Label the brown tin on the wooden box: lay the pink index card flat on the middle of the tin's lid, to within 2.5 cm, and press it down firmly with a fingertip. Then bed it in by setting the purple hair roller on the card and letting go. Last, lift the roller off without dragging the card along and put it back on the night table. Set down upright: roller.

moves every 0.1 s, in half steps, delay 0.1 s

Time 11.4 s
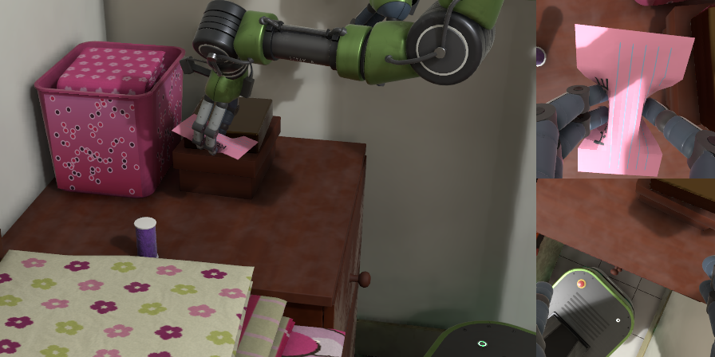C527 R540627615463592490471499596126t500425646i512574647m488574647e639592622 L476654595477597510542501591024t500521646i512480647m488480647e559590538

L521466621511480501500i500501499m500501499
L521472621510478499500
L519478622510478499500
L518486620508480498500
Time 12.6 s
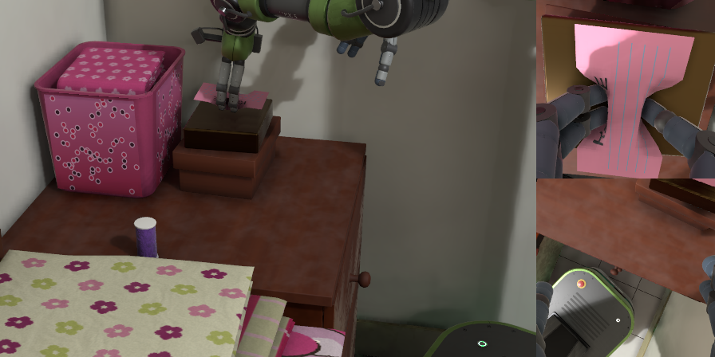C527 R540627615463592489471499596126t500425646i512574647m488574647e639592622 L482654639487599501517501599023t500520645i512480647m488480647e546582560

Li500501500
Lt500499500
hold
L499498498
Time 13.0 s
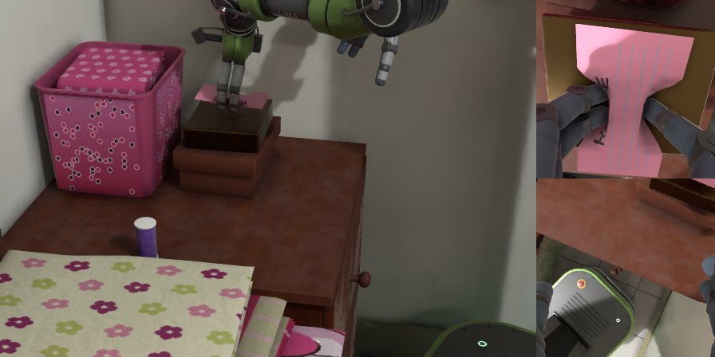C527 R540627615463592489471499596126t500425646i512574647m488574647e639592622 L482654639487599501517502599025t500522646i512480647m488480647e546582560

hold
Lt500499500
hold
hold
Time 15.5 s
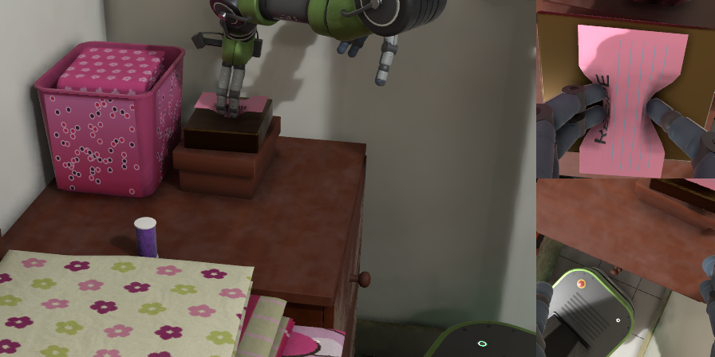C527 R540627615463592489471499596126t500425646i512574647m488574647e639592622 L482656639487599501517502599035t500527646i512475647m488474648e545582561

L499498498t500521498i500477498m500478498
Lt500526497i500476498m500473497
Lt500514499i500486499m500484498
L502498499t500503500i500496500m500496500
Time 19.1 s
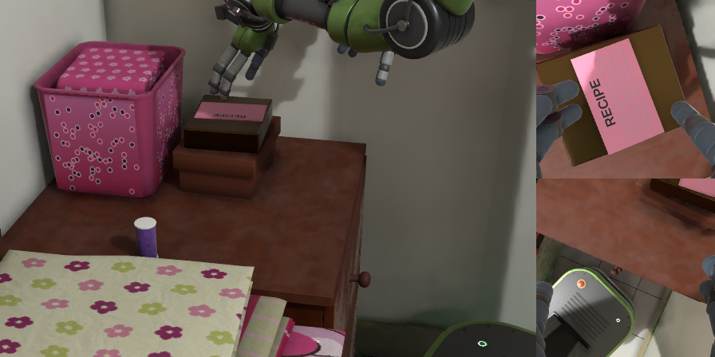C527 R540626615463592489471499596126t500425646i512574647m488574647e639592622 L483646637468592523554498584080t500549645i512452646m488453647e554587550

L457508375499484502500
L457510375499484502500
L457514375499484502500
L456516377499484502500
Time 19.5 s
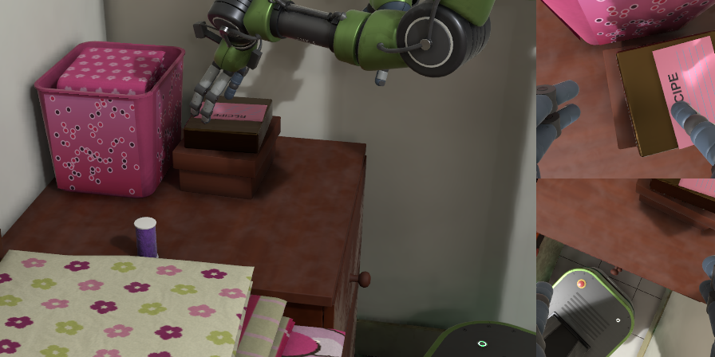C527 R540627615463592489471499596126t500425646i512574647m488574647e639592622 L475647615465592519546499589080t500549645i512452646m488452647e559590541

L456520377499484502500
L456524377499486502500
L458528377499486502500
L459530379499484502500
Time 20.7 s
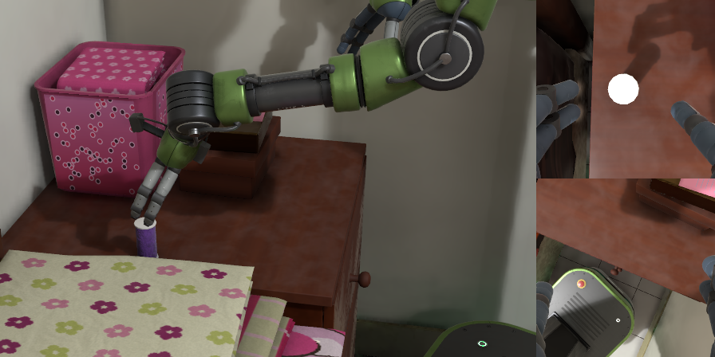C527 R540627614463592490471499596126t500425646i512574647m488574647e639592622 L454665561459591511525500597080t500549645i512452646m488452647e555590532

hold
hold
hold
L496518501t500491500i500509500m500508500
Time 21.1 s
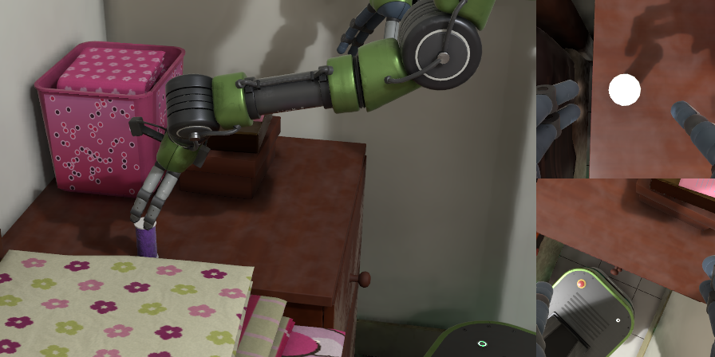C527 R540627614463592490471499596126t500425646i512574647m488574647e639592622 L454666561459591510525500597080t500549645i512452646m488452647e554589532

L492536500t500498500i500502500m500501500
L490548501t500494500i500505500m500504500
L490550501t500495500i500505500m500505500
L490548503m500505500
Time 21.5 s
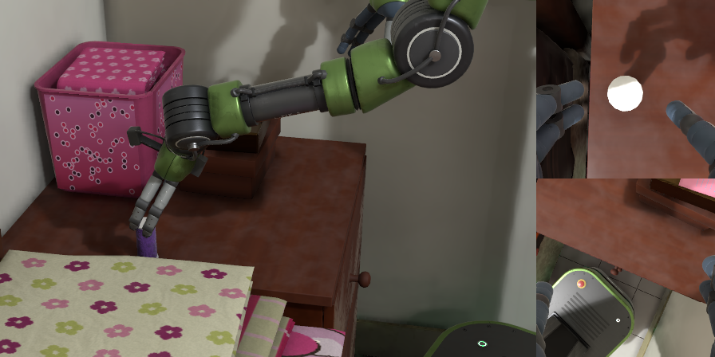C527 R540627615463592490471499596126t500425646i512574647m488574647e639592622 L452671561459591510525500597072t500545645i512456646m488456647e551589532

L492542502t500495500i500505500m500505500
L496528501t500499500i500501500m500501500
L498512501t500495500i500504500m500504500
Lt500498500i500503500
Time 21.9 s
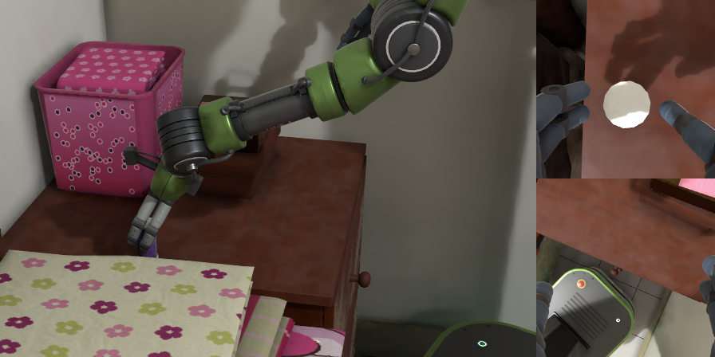C527 R540627615463592490471499596126t500425646i512574647m488574647e639592622 L451679562459591510525500597061t500539645i512461646m488461647e545587533

Lt500496500i500503500
Lt500501500i500501500
Lt500496500i500504500m500504500
Lt500488500i500512500m500512500
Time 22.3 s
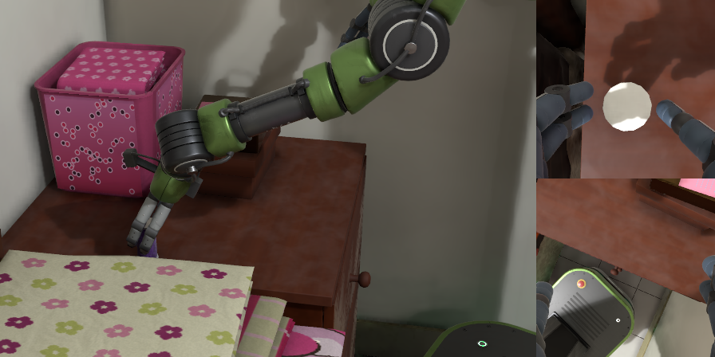C527 R540627614463592490471499596126t500425646i512574647m488574647e639592622 L451679562459591510525500597055t500536645i512464646m488464647e544587533

Lm500512500
Lt500488500i500512500m500512500
Lt500489500i500512500m500512500
Lt500497499i500502499m500502499
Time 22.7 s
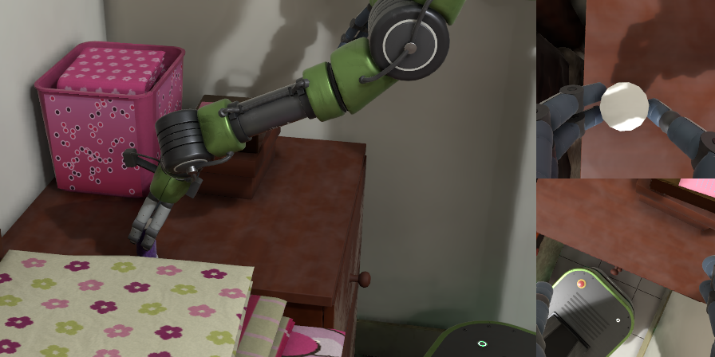C527 R540627614463592490471499596126t500425646i512574647m488574647e639592622 L450679562459591510525500597032t500525646i512475646m488475647e544587533

Lt500494497i500503498m500503498
Lt500490495i500506497m500506497
Li500507498
Lt500491497i500509498m500509498
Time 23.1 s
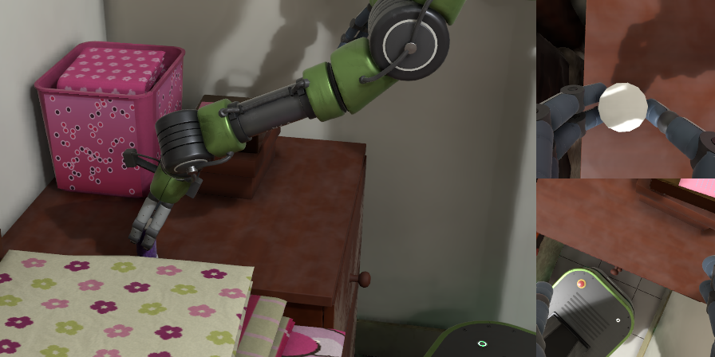C527 R540627615463592490471499596126t500425646i512574647m488574647e639592622 L451679562459591510525500597029t500522644i512476646m488477646e544587533

Lt500491498
hold
hold
hold
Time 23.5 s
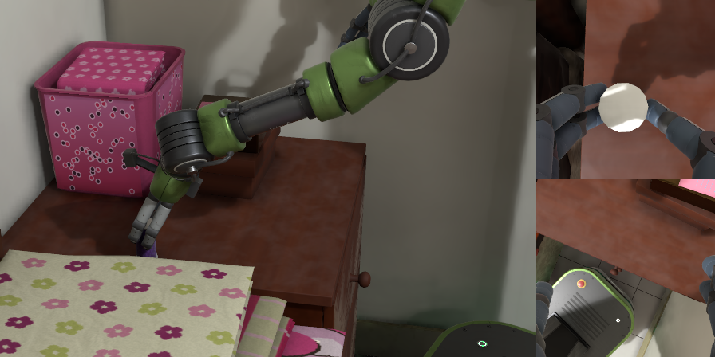C527 R540627614463592490471499596126t500425646i512574647m488574647e639592622 L450679562459591510525500597028t500522645i512477646m488477646e544587533

L502464501
L504430505
L512402526500506500500
L525396551500512500500
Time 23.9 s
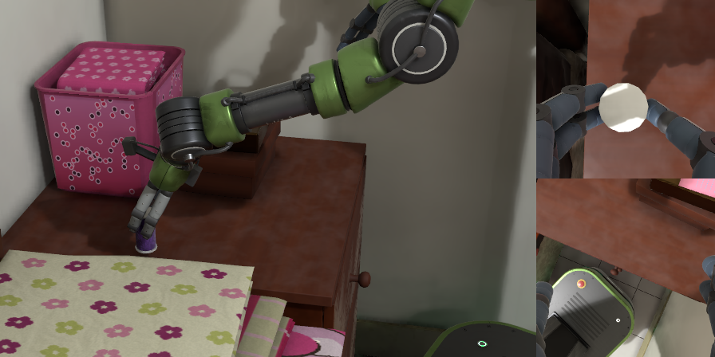C527 R540627614463592490471499596126t500425646i512574647m488574647e639592622 L451672562459591510525500597028t500522645i512477646m488477646e547588533

L538408581500518500500
L546424599499522498500
L547436611499526498500
L550440615499528498500
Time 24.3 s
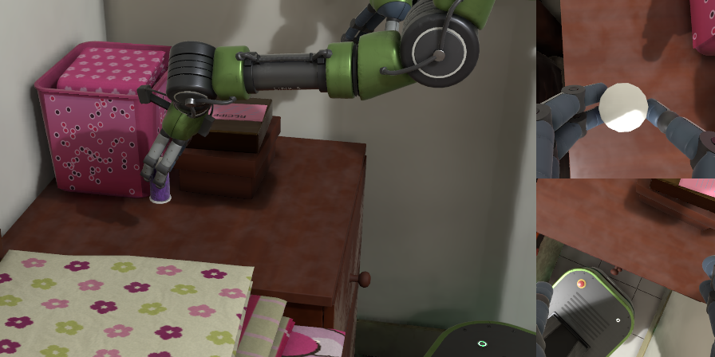C527 R540627615463592490471499596126t500425646i512574647m488574647e639592622 L457657577461591514536500593028t500522645i512477646m488477646e555590534

L551444617499528498500
L551446617499528498500
L551450618502528499500
L553454618502528499500
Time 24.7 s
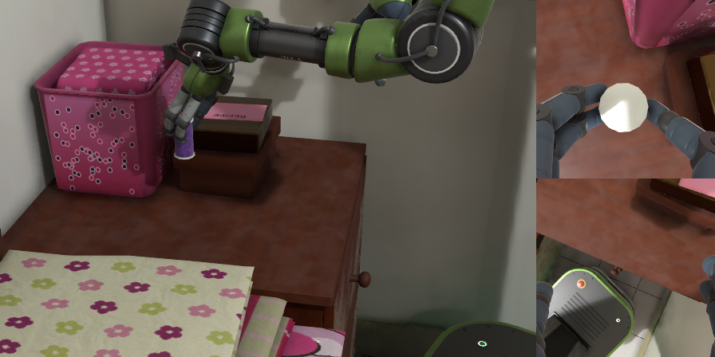C527 R540627615463592490471499596126t500425646i512574647m488574647e639592622 L466647597465592520551501586028t500522645i512477646m488477646e556590538

L554460620502528501500
L554464620502530501500
L552466622502530501500
L553470618502528501500
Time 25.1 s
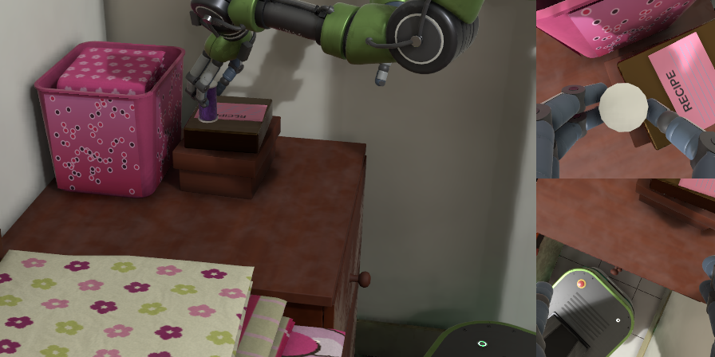C527 R540627615463592490471499596126t500425646i512574647m488574647e639592622 L475640619468591526565501576028t500522645i512477646m488477646e554589543

L547488605502526501500
L539510584502520499500
L523534552502512499500
L511546524502506499500
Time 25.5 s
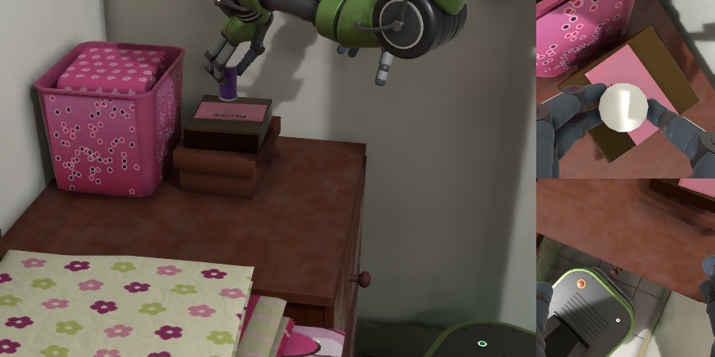C527 R540627615463592490471499596126t500425646i512574647m488574647e639592622 L482640637472591531575501566028t500522645i512477646m488477646e551586551

L503544503
L501534498
L501518498
hold
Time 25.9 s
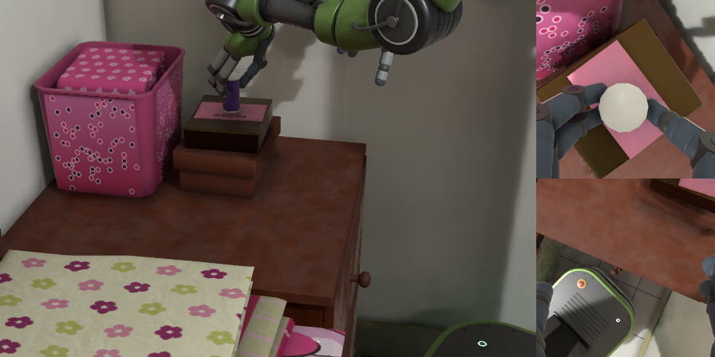C527 R540627615463592490471499596126t500425646i512574647m488574647e639592622 L483647638473591532576500565028t500522645i512477646m488477646e550585553

hold
hold
Lt500495499i500504499m500504499
Lt500501500i500501500m500501500
Lt500501500i500498500m500498500
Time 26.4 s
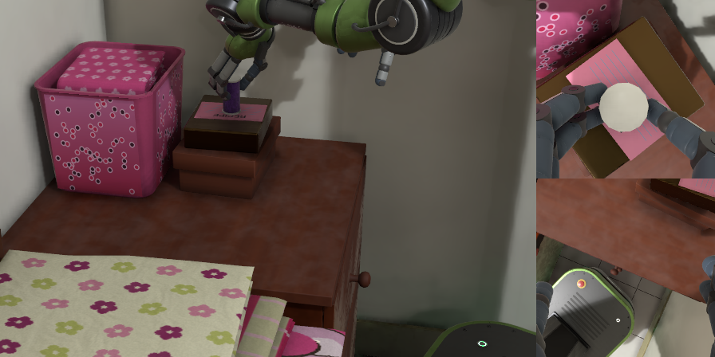C527 R540627615463592489471499596126t500425646i512574647m488574647e639592622 L483647638473591532576500565029t500523645i512477646m488477646e550585553

Lt500502500i500497500m500497500
Lt500503500i500496500m500496500
Lt500508500i500492500m500492500
Lt500516500i500485500m500485500
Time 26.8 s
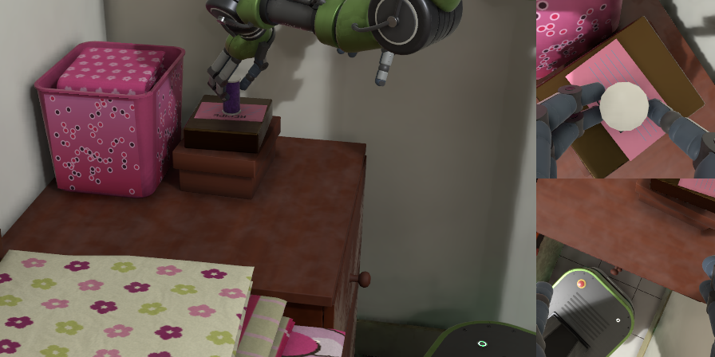C527 R540627615463592489471499596126t500425646i512574647m488574647e639592622 L483648638473591532576500565036t500526645i512473646m488474647e550586553

Lt500515500i500486500m500486500
Lm500490500
hold
Lt500502500
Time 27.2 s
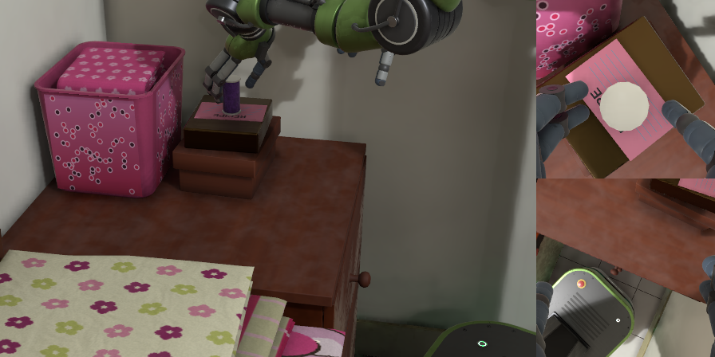C527 R540627615463592489471499596126t500425646i512574647m488574647e639592622 L483648638473591532576500565066t500542645i512459647m488459647e550586553

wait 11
Lt500492500i500508500m500508500
Lt500488500i500512500m500512500
Lt500488500i500512500m500512500
Lt500488500i500512500m500512500
Lt500488500i500512500m500512500
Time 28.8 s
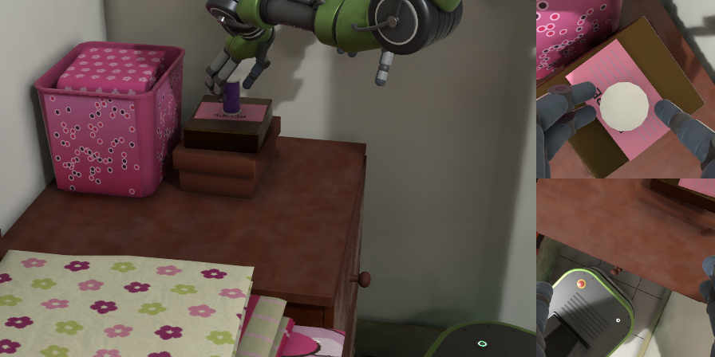C527 R540627615463592489471499596126t500425646i512574647m488574647e639592622 L483648638473591532576500565048t500533645i512468647m488468647e550586553

Lt500488500i500512500m500513500
Lt500498500i500501500m500502500
Lt500496498i500503498m500503498
Lt500491496i500506497m500506497
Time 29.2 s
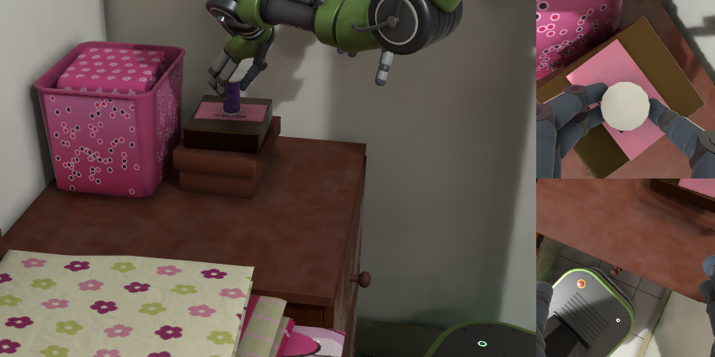C527 R540627615463592489471499596126t500425646i512574647m488574647e639592622 L483647638473591532576500565029t500524646i512477647m488478648e550585553

Lt500489496i500508497m500508497
Li500508498m500509498
hold
hold
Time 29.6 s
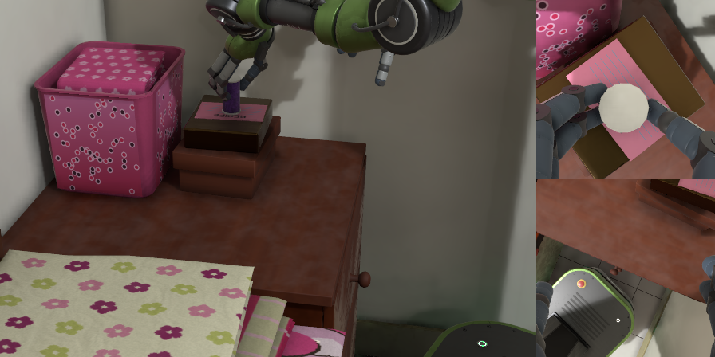C527 R540627615463592489471499596126t500425646i512574647m488574647e639592622 L483648638473591532576500565028t500523645i512477646m488477646e550586553

L502480499
L499462496
L494442479
L485440456500496500500
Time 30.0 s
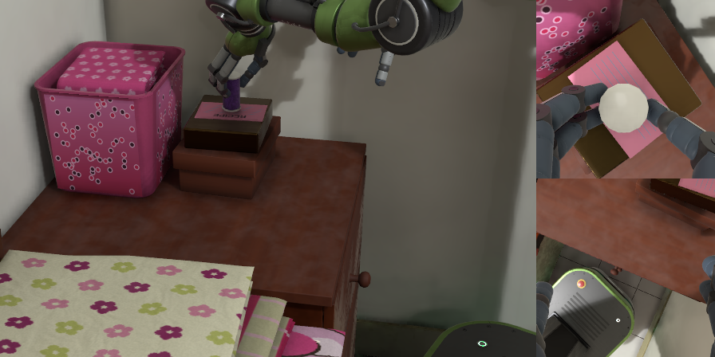C527 R540627615463592489471499596126t500425646i512574647m488574647e639592622 L483645638473591532576500565028t500523645i512477646m488478647e550586552

L472466425500494500500
L462498399500492500500
L455524382500492500500
L454536378500490500500
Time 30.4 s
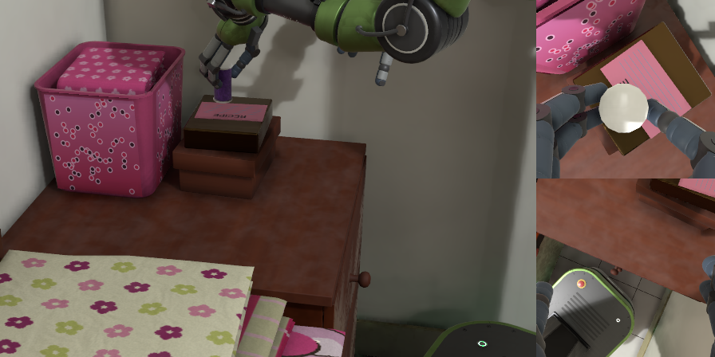C527 R540627615463592489471499596126t500425646i512574647m488574647e639592622 L479638627472591532574500567028t500523645i512477646m488478647e551587547

L453540380498490501500
L455546382498490501500
L456548384498490501500
L458554383500490500500
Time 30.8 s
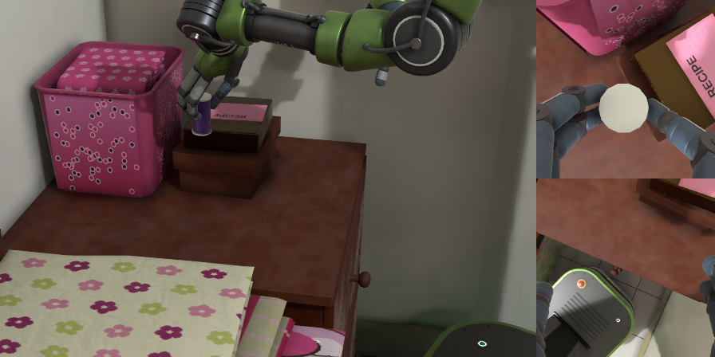C527 R540627615463592489471499596126t500425646i512574647m488574647e639592622 L470645606470591530571500571028t500523645i512477646m488478647e553588541

L458558385500492500500
L457560388498492501500
L458564391498492501500
L462566399498490501500
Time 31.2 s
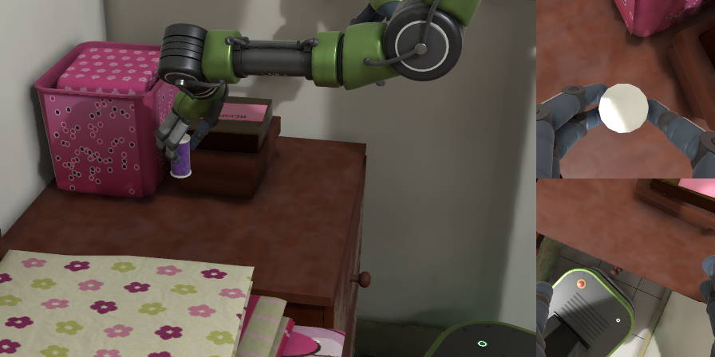C527 R540627615463592489471499596126t500425646i512574647m488574647e639592622 L462656586469591529567499574028t500523645i512477646m488478647e550588536

L471574423
L483578449
L492574473
L499564488
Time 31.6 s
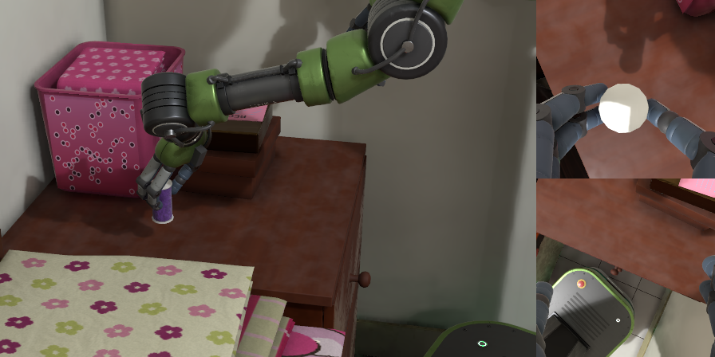C527 R540627614463592490471499596126t500425646i512574647m488574647e639592622 L456669571468591527564499577028t500523645i512477646m488478647e543586534

L501548498
L502532501
L501516502
hold
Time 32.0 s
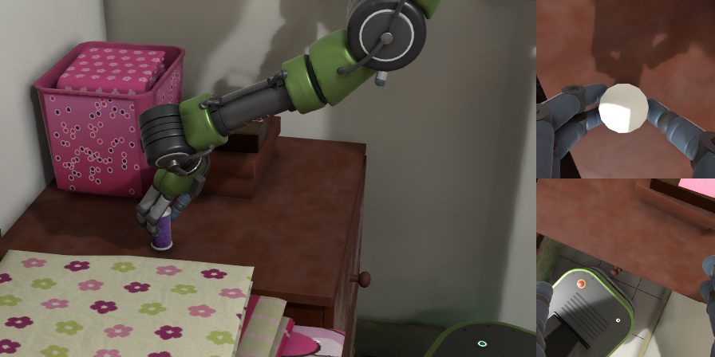C527 R540627615463592490471499596126t500425646i512574647m488574647e639592622 L456679569468591527564500577028t500523645i512477646m488478647e536583534

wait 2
L502498499
hold
Lt500495499i500504499m500505499
Lt500500501i500501500m500501500
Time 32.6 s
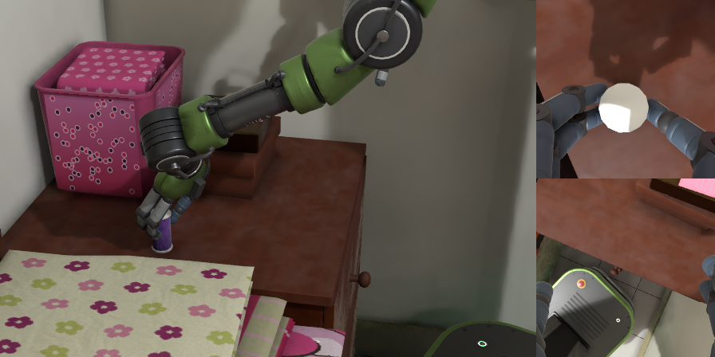C527 R540627614463592490471499596126t500425646i512574647m488574647e639592622 L456680569468591527564500577028t500523645i512477646m488478647e536583534

Lt500502500i500498500m500498500
Lt500502500i500497500m500497500
Lt500503499i500496500m500496500
Lt500508500i500492500m500492500
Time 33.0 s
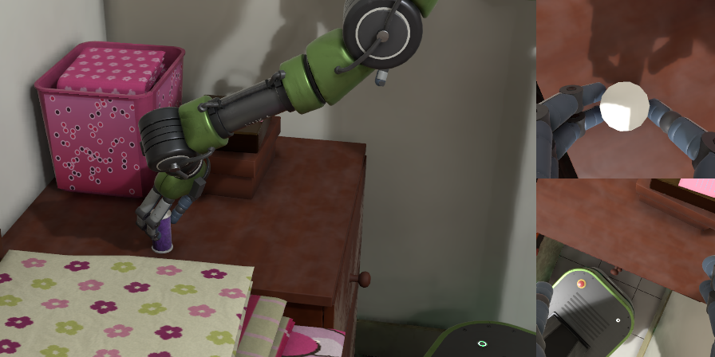C527 R540627615463592490471499596126t500425646i512574647m488574647e639592622 L456680569468591527564500577033t500525645i512475646m488475647e536583534

Lt500514500i500487500m500486500
hold
hold
Lt500503500
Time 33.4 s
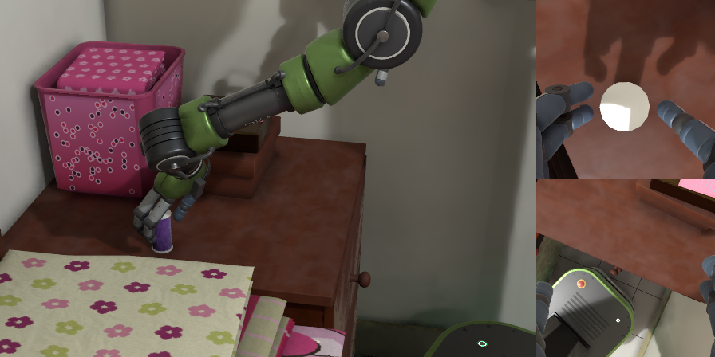C527 R540627614463592490471499596126t500425646i512574647m488574647e639592622 L456680569468591527564500577058t500538645i512463646m488463647e536583534

hold
hold
L504486499
L507464496
L512444492
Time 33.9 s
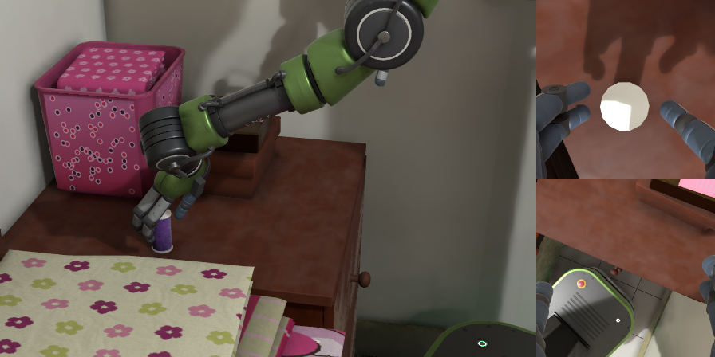C527 R540627614463592490471499596126t500425646i512574647m488574647e639592622 L456679569468591527564500577061t500540645i512461646m488461647e536583534

L518432489
L521424486
L525414480
L529414477
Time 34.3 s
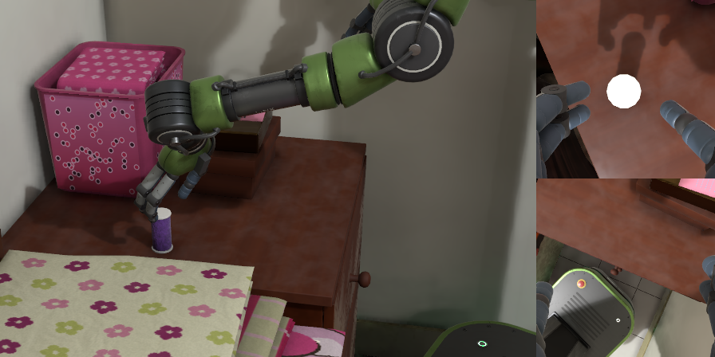C527 R540627614463592490471499596126t500425646i512574647m488574647e639592622 L458668568468591527564500577061t500540645i512461646m488461647e546587533

L527424480
L521446486
L512470492
hold
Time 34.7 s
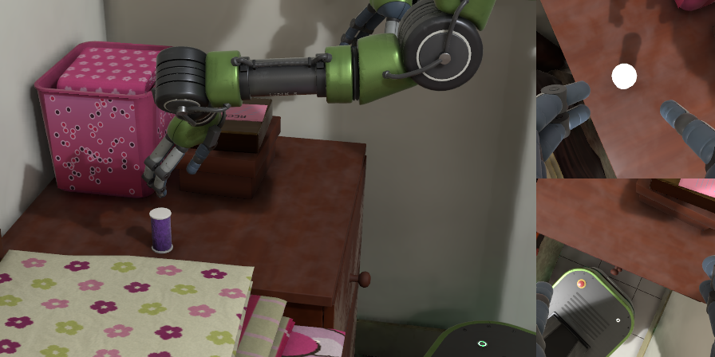C527 R540627614463592490471499596126t500425646i512574647m488574647e639592622 L463655564467591527564500577061t500540645i512461646m488461647e554589531

hold
hold
hold
hold
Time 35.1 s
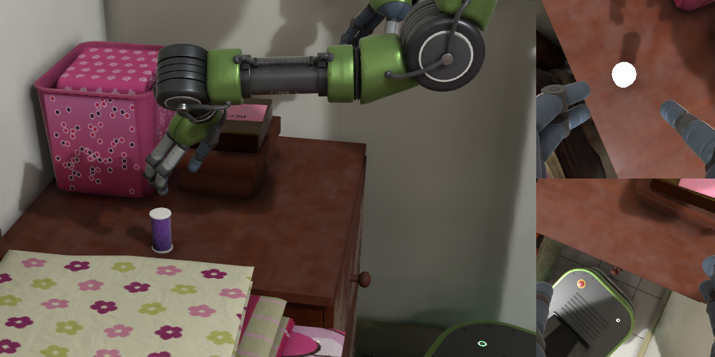C527 R540627615463592490471499596126t500425646i512574647m488574647e639592622 L463654564468591527564500577061t500540645i512461646m488461647e555590531

hold
hold
hold
hold
